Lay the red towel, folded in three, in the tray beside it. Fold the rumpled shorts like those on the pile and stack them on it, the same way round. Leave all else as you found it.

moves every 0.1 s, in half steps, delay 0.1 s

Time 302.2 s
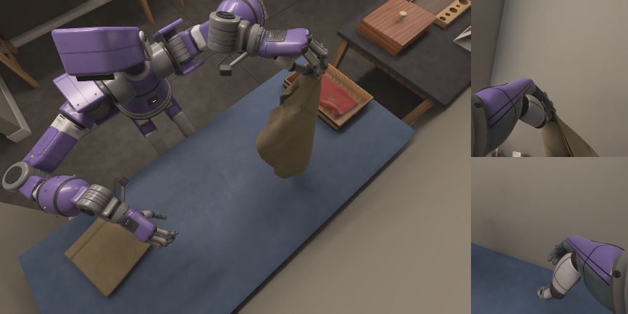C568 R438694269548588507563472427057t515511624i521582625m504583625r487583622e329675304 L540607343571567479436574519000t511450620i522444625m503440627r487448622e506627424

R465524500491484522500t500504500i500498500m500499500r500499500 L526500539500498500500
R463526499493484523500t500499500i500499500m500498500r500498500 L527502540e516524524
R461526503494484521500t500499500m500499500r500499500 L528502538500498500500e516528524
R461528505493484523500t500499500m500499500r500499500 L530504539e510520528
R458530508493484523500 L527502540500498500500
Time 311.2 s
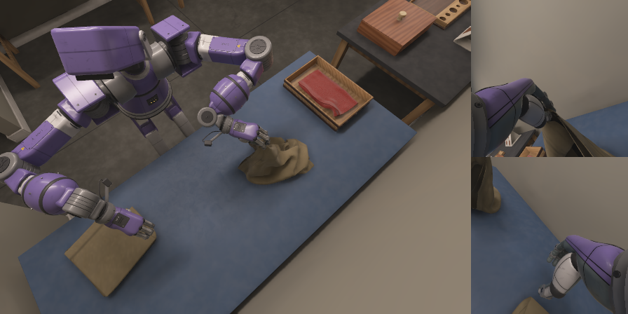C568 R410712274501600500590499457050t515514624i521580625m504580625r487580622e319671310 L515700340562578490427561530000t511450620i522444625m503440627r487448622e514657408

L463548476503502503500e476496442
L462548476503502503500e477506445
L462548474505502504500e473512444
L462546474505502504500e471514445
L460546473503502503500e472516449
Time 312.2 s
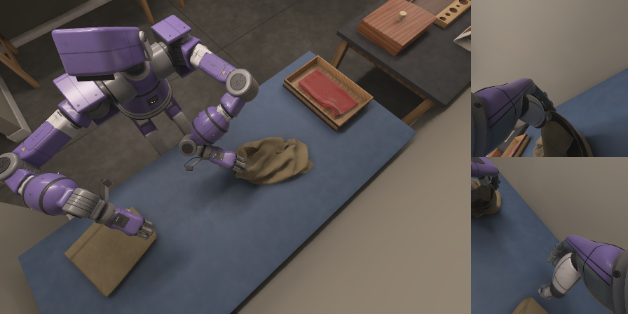C568 R410712274501600500590499457050t515514624i521580625m504580625r487580622e319672310 L494725327558581495425555536000t511450620i522444625m503440627r487448622e500664382

L459540471505502504500
L457540470505502504500
L457538470505504506500
L457538470505504506500
L457536470505502504500
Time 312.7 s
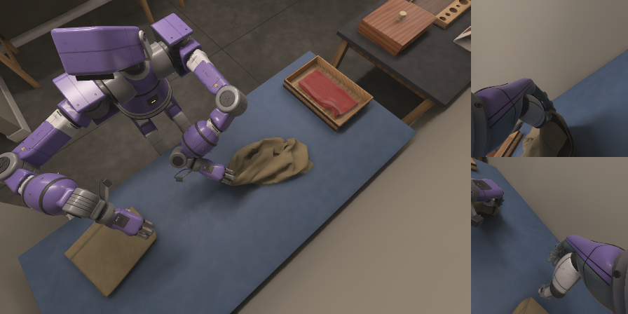C568 R410712274500600500590499457050t515514624i521580625m504580625r487580622e319672310 L482737318554584498424550541000t511450620i522444625m503440627r487448622e488675372

L454536467505502504500
L454534467503502503500e462552482
L456532467503502503500e465564491
L457532470505502506500e463560493
L464526474503502503500e466548496
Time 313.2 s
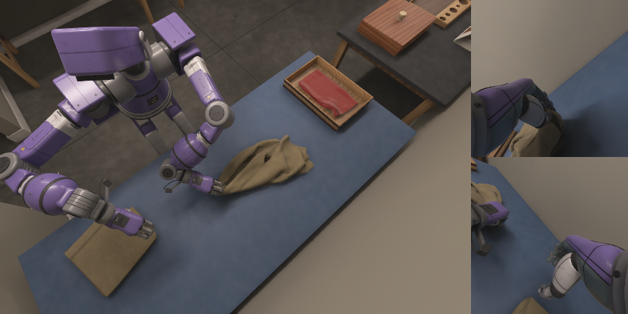C568 R410712274501600500590499457050t515514624i521580625m504580625r487580622e319672310 L469746310551586502422545544000t511450620i522444625m503440627r487448622e477689367

L471520479501502503500e470538497
L478514485501502503500e477528499
L486508491e487518500
L495504496500502500500
hold
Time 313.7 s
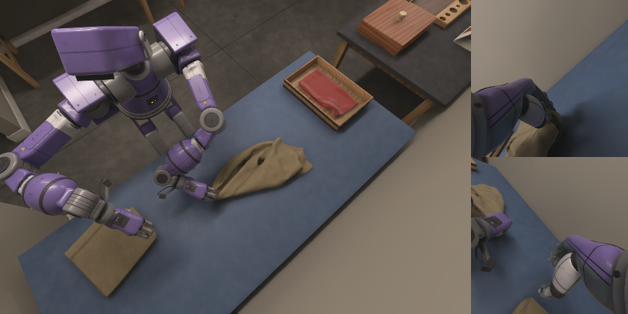C568 R410712274501600500590499457050t515514624i521580625m504580625r487580622e319672310 L464750306550586503422544545000t511450620i522444625m503440627r487448622e472695367

hold
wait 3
L496504499499502502500
L495508496500504506500e502514507
L491514495502504507500e501520509
L491518495500504506500e498520508
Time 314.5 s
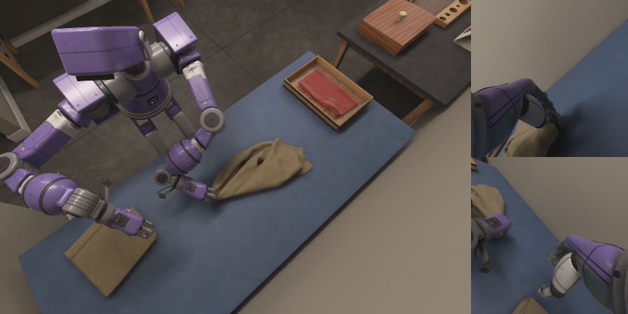C568 R410712274501600500590499457050t515514624i521580625m504580625r487580622e319672310 L463751306549587502422542547000t511450620i522444625m503440627r487448622e472697367

L491516495500504506500e498518508
L494510494500504506500e500514508
L495506496500504506500t507483491i498516493m501512494r500499500e500514506
L495502496t505500500i498506498m501506497r500495500
L497500497501502503500t504514504i498498500m501502498r500492500e499510504
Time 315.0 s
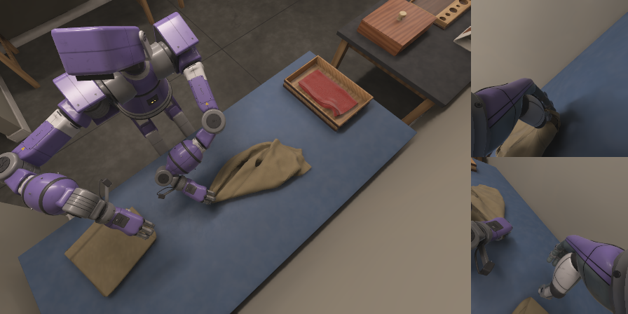C568 R410712274501600500590499457050t515514624i521580625m504580625r487580622e319672310 L461754305543590501422537550000t511451620i523444625m503440627r487448622e471701369

L497498497t504515504r500494500e500512506
L496500499499502502500t505518504i499494500m500498499r500494500e500512506
L497500497499502504500t502509501i499496500m500498500r500498500e500510506
L499498497t500506500i500494500m500495500r500495500e500510506
L499498497501502503500t499500499i500498500m500497500r500497500e501510504
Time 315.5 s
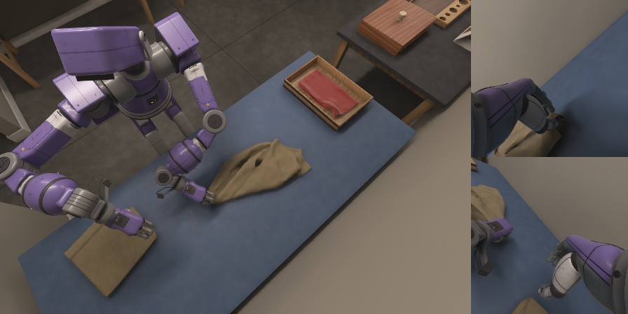C568 R410712274501600500590499457050t515514624i521580625m504580625r487580622e319672310 L460754304541591500422535551016t516470625i521439625m504440625r487439622e471704371

Lt499503500i501495500m500494500r500494500
L498498499499502502500t500502500i500497500m500497500r500497500
Lt500505500i500495500m500495500r500495500
L501498498501502503500t500502500i500498500m500498500r500498500
L501498498t500505500i500495500m500495500r500495500
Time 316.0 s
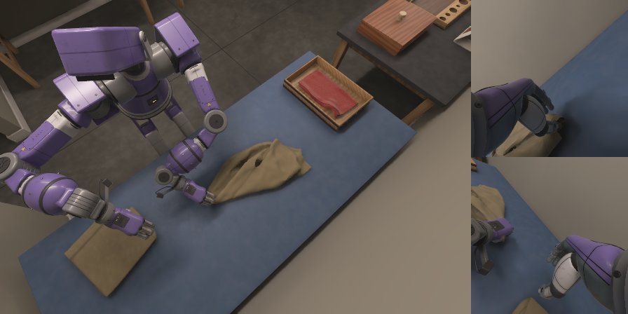C568 R410712274501600500590499457050t515514624i521580625m504580625r487580622e319672310 L460754303539592500422534552025t515473624i521433625m504433625r487433622e472705371

L500496500499500504500t500502500i500498500m500497500r500497500
L500496500499500504500t500505500i500495500m500494500r500494500
L500496500501502504500t500502500i500498500m500498500r500498500
L500488500500506506500t500505500i500496500m500496500r500496500
L501476503501510509500t500503500m500498500r500498500
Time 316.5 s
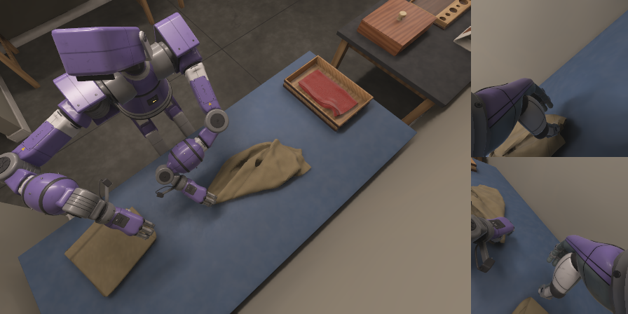C568 R410712274501600500590499457050t515514624i521580625m504580625r487580622e319672310 L460753303536593500421530554037t515479624i521427625m504427625r487426622e474704372

L505462506501512511500t500504500i500496500m500497500r500497500
L504452508501510511500i500498500
L504448508501510511500t500503500i500497500m500497500r500497500
L505446510500510513500
L505450510500510513500t500502500i500498500m500497500r500497500e535476515
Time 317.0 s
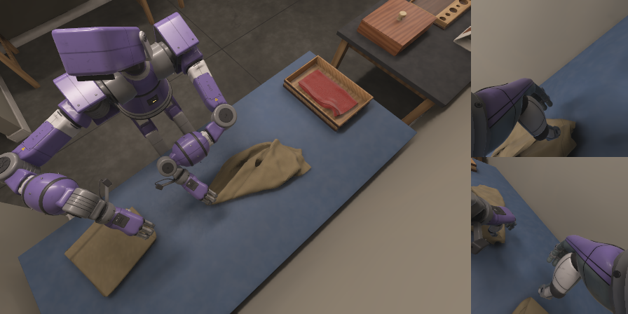C568 R410712274501600500590499457050t515514624i521580625m504580625r487580622e319672310 L460741305526596497425522562046t515484624i521423625m504423625r487422622e484700376

L507462513501512511500e531478516
L510470516502512507500i500499500m500499500e531484520
L514478521503512505500
L518480529503514505500
L524480537503514505500
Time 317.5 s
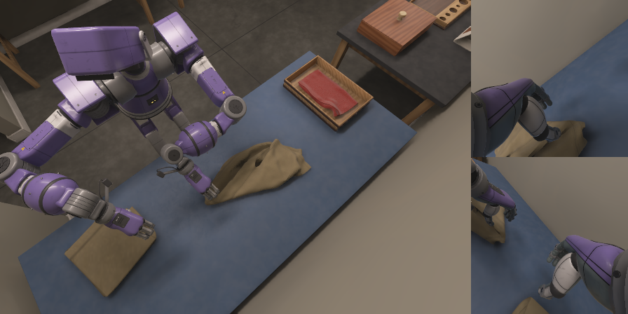C568 R410712274501600500590499457050t515514624i521580625m504580625r487580622e319672310 L463732309518598496431516571050t515485624i521421625m504420625r487420622e493696382

L532480545503514505500
L537482551503512505500
L542482559503514505500e553484571
L546484562503514505500e553482579
L547484565503514505500e547484586
